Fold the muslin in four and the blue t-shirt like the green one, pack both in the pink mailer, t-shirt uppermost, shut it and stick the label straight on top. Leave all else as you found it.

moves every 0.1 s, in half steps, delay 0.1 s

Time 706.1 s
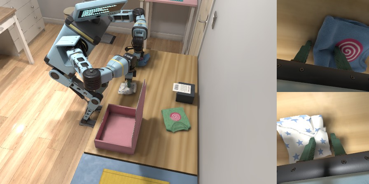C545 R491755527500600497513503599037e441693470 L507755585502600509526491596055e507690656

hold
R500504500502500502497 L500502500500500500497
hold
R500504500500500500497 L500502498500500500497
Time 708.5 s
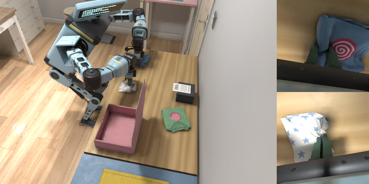C545 R491755527500600497513503599003e441693470 L507755585502600509526491596023e507690656

hold
R500506500 L500506500500500500497
L500504500
L500504500498500500497
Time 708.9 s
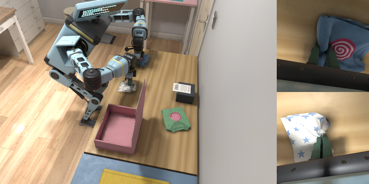C545 R491755527500600497513503599003e442693470 L507755585502600509526491596018e507690656

hold
L500506498500500502497
R500504498
L500504498500500500497
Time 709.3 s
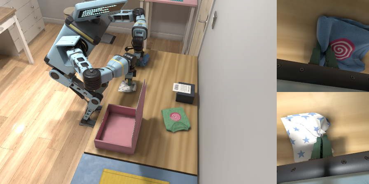C545 R491755527500600497513503599003e442693470 L507755585502600509526491596013e507690656

R500506500 L500504500
L500506500498500500497
hold
L502504500
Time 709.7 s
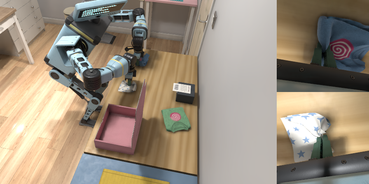C545 R491755527500600497513503599003e441693470 L507755585502600509526491596008e507690656

R500504500
hold
R500506500
hold
L500506500
hold
hold
R500504500
L500504500
R500506500
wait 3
R500504500
L502506500
hold
R500506500
L500504500
hold
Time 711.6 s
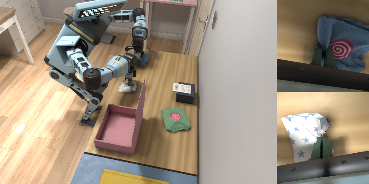C545 R491755527500600497513503599003e442693470 L507755585502600508526492596007e508690656

hold
hold
hold
R500504500
L500506500
hold
R500506500
hold
L500504500
hold
hold
R500504500
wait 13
R500502500502500500497 L502504500500500500497
R500500500 L500500500
R500492498 L500492500
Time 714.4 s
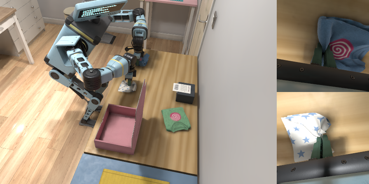C545 R491755527500600497513503599002e441693470 L507755585502600508526492596005e508690656

R500480498500500502507 L500482502
R499470496 L501470504
R499462494 L501462508500502500507
R498456490 L504458510
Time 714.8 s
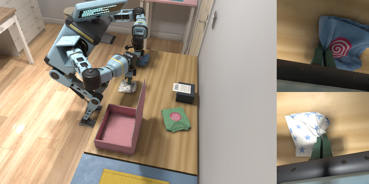C545 R491751526500600498513502599002e441692470 L507751586502600508526492596005e507688657

R500458488 L504458510
R501476492 L501474508
R500492498
L500500500
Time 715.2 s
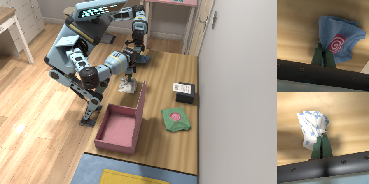C545 R491743524500600498513502599002e439689469 L508743587502600508527492596005e507684659

hold
hold
hold
hold
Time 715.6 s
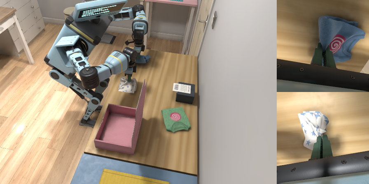C545 R491743524500600498513502599002e439689469 L508743587502600508527492596005e507684659

hold
hold
hold
hold
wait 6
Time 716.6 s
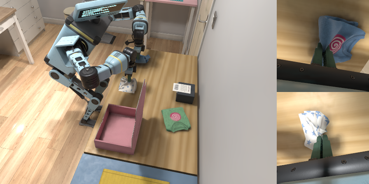C545 R491743524500600498513502599002e439689469 L508743587502600508527492596005e507684659

hold
hold
hold
hold
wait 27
